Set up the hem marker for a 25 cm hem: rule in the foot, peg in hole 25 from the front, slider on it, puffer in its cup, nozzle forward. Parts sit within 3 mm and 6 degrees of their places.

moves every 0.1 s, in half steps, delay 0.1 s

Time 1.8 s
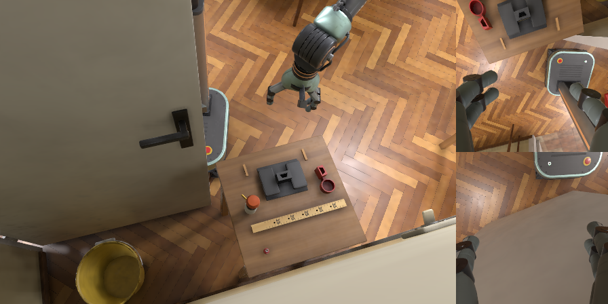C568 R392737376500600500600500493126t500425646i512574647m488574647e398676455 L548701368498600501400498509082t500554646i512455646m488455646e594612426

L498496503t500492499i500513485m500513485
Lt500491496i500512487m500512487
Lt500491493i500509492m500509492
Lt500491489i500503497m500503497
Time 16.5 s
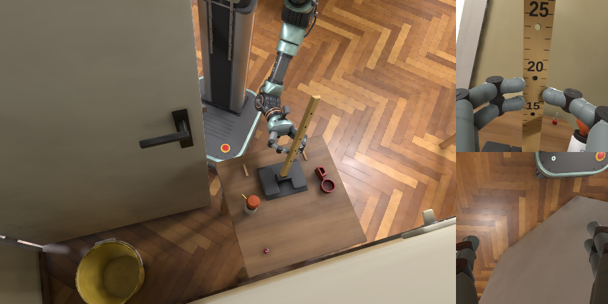C568 R407771412500600500591500459126t500425646i512574647m488574647e439710484 L556743349525469408404481480018t500520630i512485631m488485631e562703452

L500506503
L502508501
L500508500
L500508500
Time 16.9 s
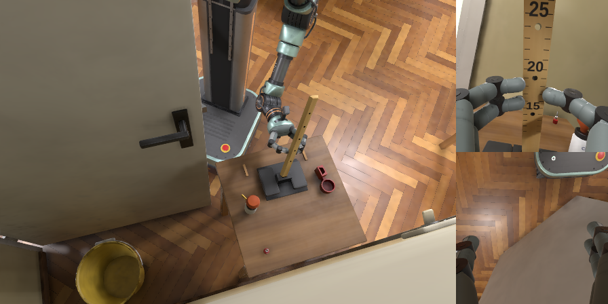C568 R407771412500600500591500459126t500425646i512574647m488574647e439710484 L557745349524468408404482481018t500520630i512485631m488485631e562703451

L499508502
L500506503
L504502505
L505500506
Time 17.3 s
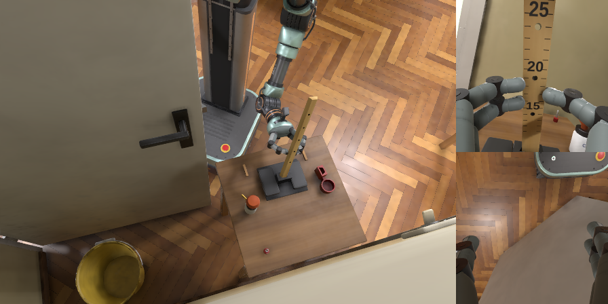C568 R407771412500600500591500459126t500425646i512574647m488574647e439710484 L556746349524468408404482481018t500520630i512485631m488485631e561704450

L504500508503500500500
L502496504506498499500
L500496497508498499500
L497494493512498496500
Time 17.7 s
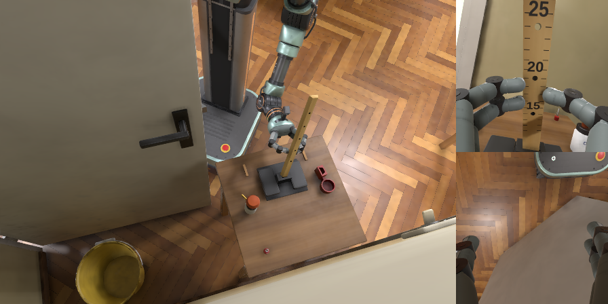C568 R407771412500600500591500459126t500425646i512574647m488574647e439710484 L557746350524470408404482481018t500520630i512485631m488485631e562703451

L499494492513498495500
L499496492512500496500
L497498490512500496500
L497498490513500495500
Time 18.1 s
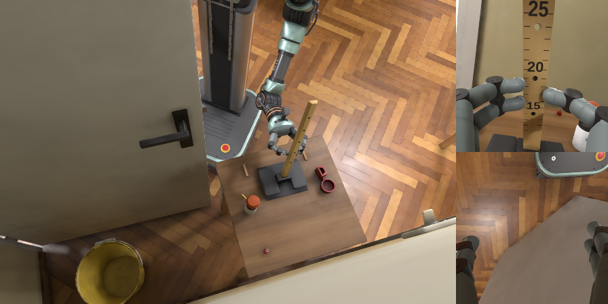C568 R407771412500600500591500459126t500425646i512574647m488574647e439710484 L557746348524478406403486478018t500521630i512485631m488485631e563701454

L497496490513498495500
L497496490511498495500
L497498490511500495500t500489493i500507497
L497500490512500496500
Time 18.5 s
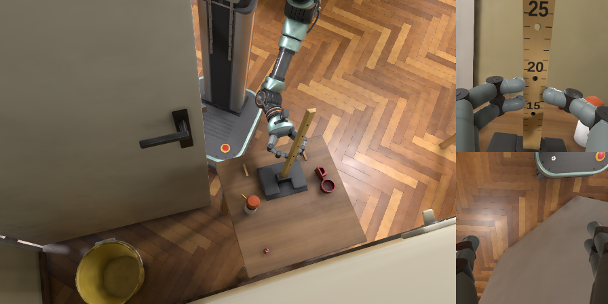C568 R407771412500600500591500459126t500425646i512574647m488574647e439710484 L556745346525485404403491477018t500521630i512485631m488485631e565700455

L497500490512500496500
L497500490511500495500
L497500490511500495500
L497500490511500495500
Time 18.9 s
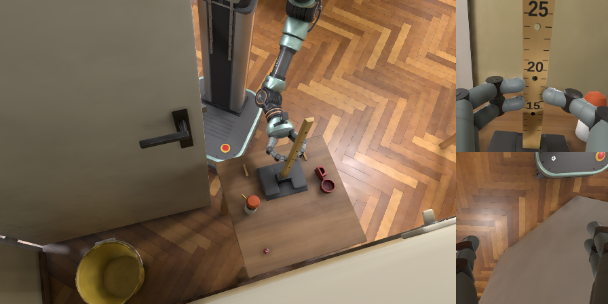C568 R407771412500600500591500459126t500425646i512574647m488574647e439710484 L555746343524492403403496476018t500520630i512485631m488485631e565700456

L497502490511500495500
L497502490510500497500
L496504492508500496500
L498506496
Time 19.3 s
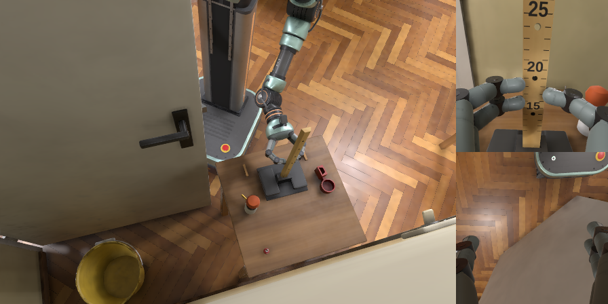C568 R407771412500600500591500459126t500425646i512574647m488574647e439710484 L554747341524499403403500476018t500520630i512485631m488485631e566700456

L498508499
L500510500
L500510500
L500510500
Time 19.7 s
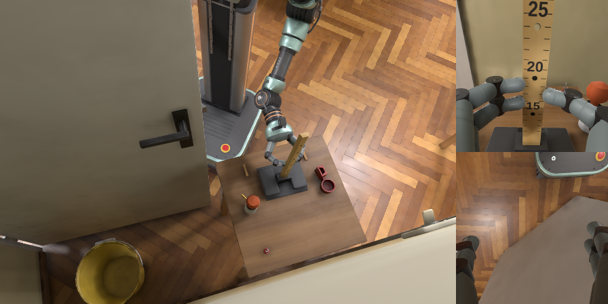C568 R407771412500600500591500459126t500425646i512574647m488574647e439710484 L554749341524499403403501476018t500520630i512485631m488485631e565700455

L500510500
L500510500
L500510500
L502510501
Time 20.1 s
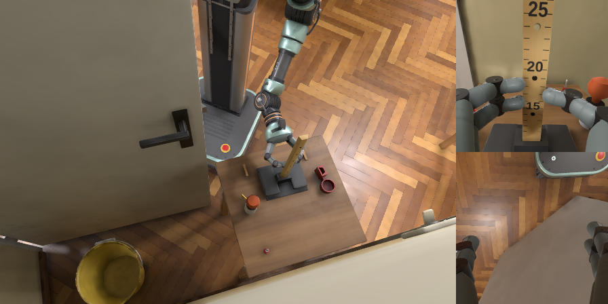C568 R407771412500600500591500459126t500425646i512574647m488574647e439710484 L554751340524499403403501476018t500520630i512484631m488485631e564701453

L500510500
L500510500
L499510502
hold
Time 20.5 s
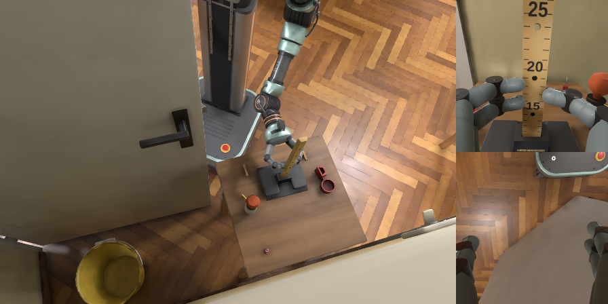C568 R407771412500600500591500459126t500425646i512574647m488574647e439710484 L554754340524499403403501476018t500520630i512484631m488485631e563702452

hold
L502498501
hold
hold
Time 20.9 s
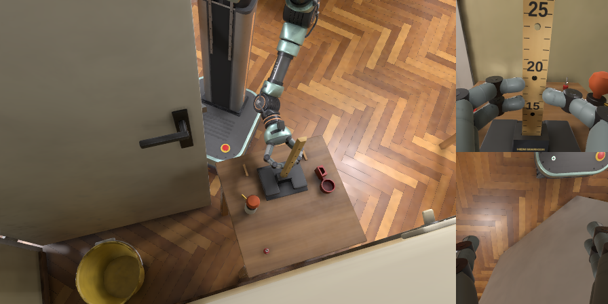C568 R407771412500600500591500459126t500425646i512574647m488574647e439710484 L554754340524499403403501476018t500520630i512484631m488485631e563702453

hold
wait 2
Rt500506500i500494500m500494500 Lt500494497i500505498m500505498
Rt500512500i500488500m500488500 Lt500499500i500501500m500501500
Rt500511500i500489500m500489500 Lt500501500i500499500m500499500
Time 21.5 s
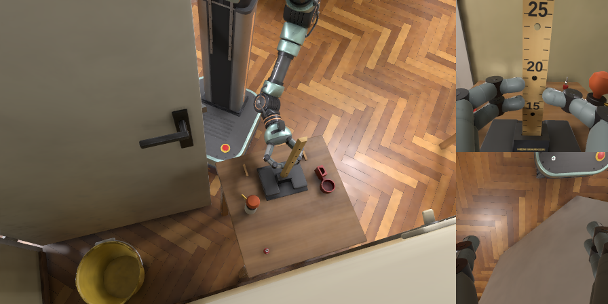C568 R407771412500600500591500459124t500429646i512570647m488570647e439710484 L554754340524499403403501476019t500520630i512484631m488485631e563702453

Rt500509499i500490499m500490499 Lt500503500i500497500m500497500
Rt500507500i500489500m500489500 Lt500504500i500495500m500495500
Rt500506500i500489500m500489500 Lt500509501i500489500m500489500
Rt500506500i500488500m500488500 Lt500508499i500489499m500488499
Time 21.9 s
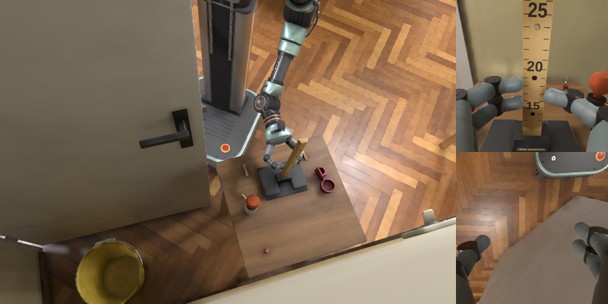C568 R407771412500600500591500459100t500440646i512557647m488557647e439710484 L554754340524499403403501476023t500523630i512482631m488482631e563702453

Rt500507500i500489500m500489500 Lm500491499
Rt500507500i500489500m500489500 Lt500502499
Rt500508500i500488500m500488500
Rt500509500i500488500m500488500
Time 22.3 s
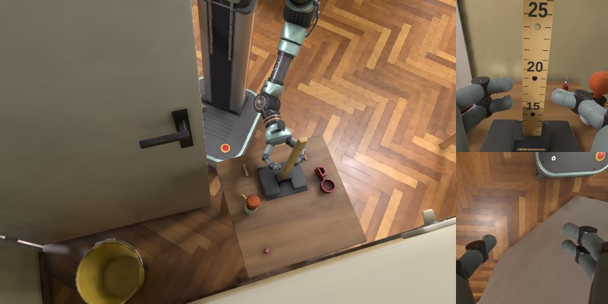C568 R407771412500600500591500459076t500449646i512542647m488542647e439710484 L554754340524499403403501476042t500530629i512471630m488471630e563702453

Rt500509500i500488500m500488500
Rt500509500i500488500m500488500
Rt500510500i500495500m500495500
Rt500512500i500494500m500494500
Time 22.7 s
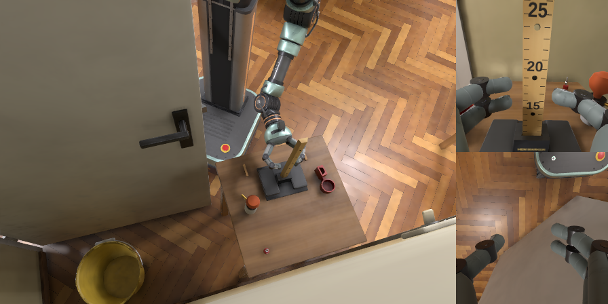C568 R407771412500600500591500459051t500460646i512527647m488527647e439710484 L554754340524499403403501476042t500530629i512471630m488471630e563702453

Rt500512500
Rt500502499i500497499m500497499
Rt500509498i500491498m500491498
Rt500503500i500499500m500499500
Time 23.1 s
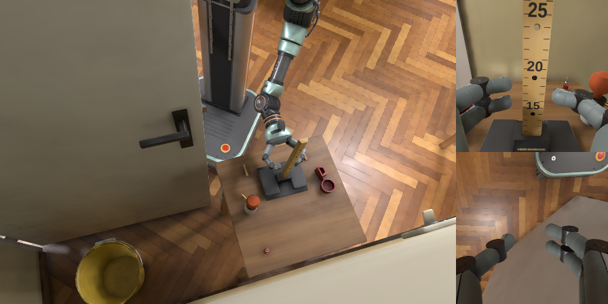C568 R407771412500600500591500459036t500470645i512523646m488523646e439710484 L554754340524499403403501476042t500530629i512471630m488471630e563702453

Rt500510498i500495499m500495499
Rt500502501i500503501m500503501
hold
Rt500498501
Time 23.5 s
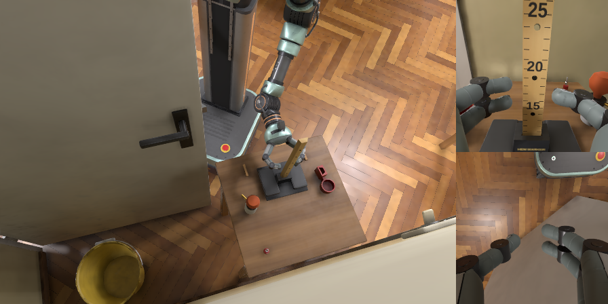C568 R407771412500600500591500459028t500477646i512522647m488522647e439710484 L554754340524499403403501476042t500530629i512471630m488471630e563702453

hold
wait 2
L500500503
L499500509
L496500519
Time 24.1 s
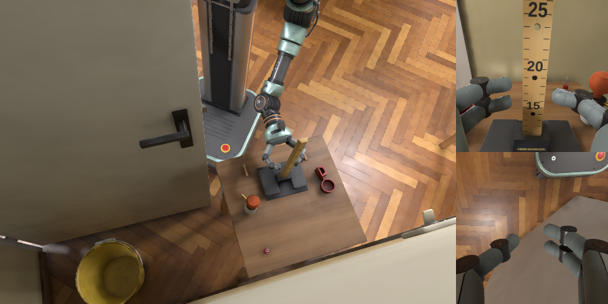C568 R407771412500600500591500459030t500476646i512522647m488522647e439710484 L554754341524499403403501476042t500530629i512471630m488471630e563702453

L493498531
L488498538501500506500
L482500539501502516500
L479502534500504527500
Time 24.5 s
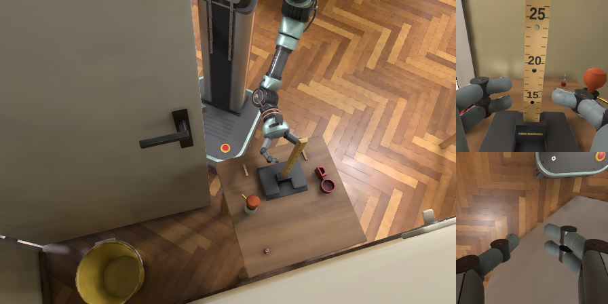C568 R407771412500600500591500459030t500476646i512522647m488522647e439710484 L552754347524501403403499476042t500530629i512471630m488471630e562700457

L479502519501504537500
L480502503501504544500
L481500496500502549500
L483496493500502549500
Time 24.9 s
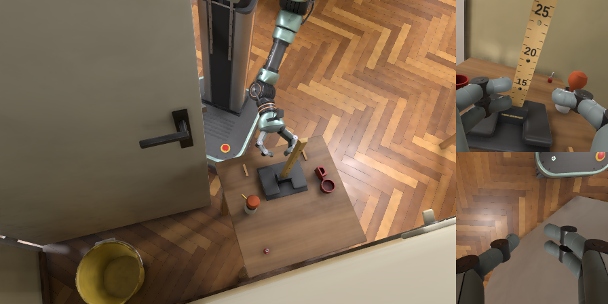C568 R407771412500600500591500459030t500476646i512522647m488522647e439710484 L547755350520508402408468478042t500530629i512471630m488471630e560698462

L482494490500502549500
L484492489498500548500
L485492487498498548500
L484490484498498548500
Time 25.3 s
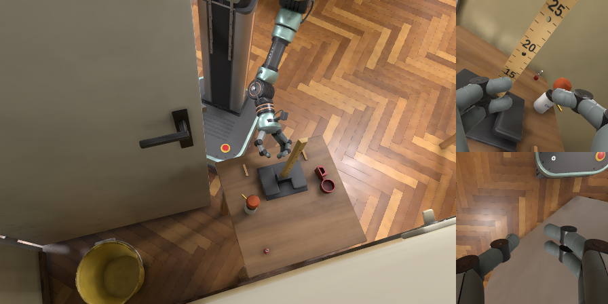C568 R407771412500600500591500459030t500476646i512522647m488522647e439710484 L543753348516513402425438479042t500530629i512471630m488471630e560698463

L484490484497498547500
L485488482497498547500
L487488484497498547500
L487486481496496548500
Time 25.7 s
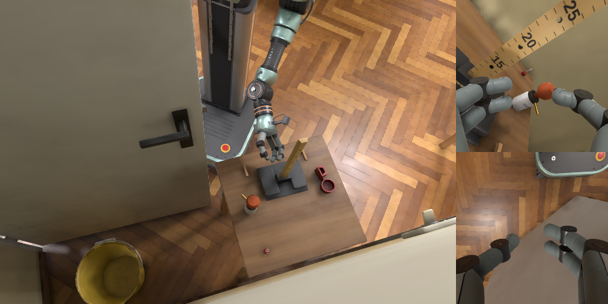C568 R407771412500600500591500459030t500476646i512522647m488522647e439710484 L540752344513516402450416479042t500530629i512471630m488471630e560698462

L488484479496496548500
L488486479497496547500
L489484480497496547500
L489484478494494547500
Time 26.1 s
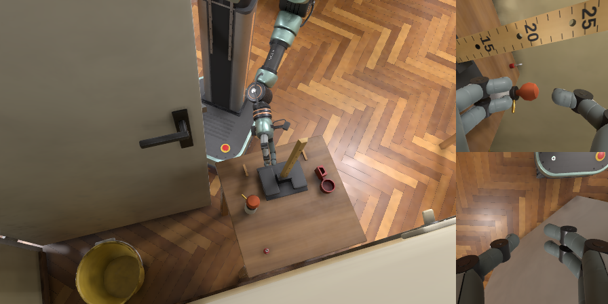C568 R407771412500600500591500459030t500476646i512522647m488522647e439710484 L538749339510518402483403481042t500530629i512471630m488471630e560699460

L489484478494494547500
L489484478495494545500
L492482477497494547500
L493482475496494548500
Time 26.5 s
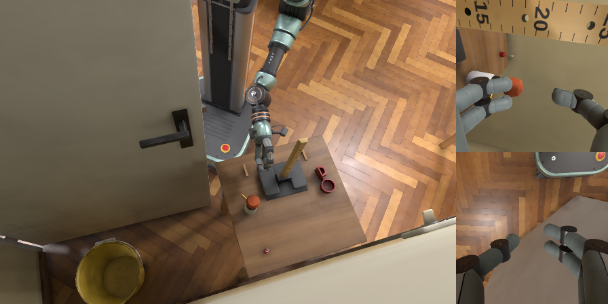C568 R407771412500600500591500459030t500476646i512522647m488522647e439710484 L535745334509517402517403485042t500530629i512471630m488471630e560701457

L493484475496494548500
L493486475495494545500
L493484475494492547500
L494484477494492547500
